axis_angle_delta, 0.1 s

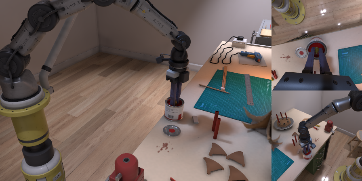R 440 327 72, 0 0 -100, 31 95 0, 14. Camera 684 -398 542, -44 75 -49, 87 50 -1

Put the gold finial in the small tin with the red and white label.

position: 0.0 0.0 -3.3; rotation: 0.58 -0.82 0.00 0.1; gripper: 0.9
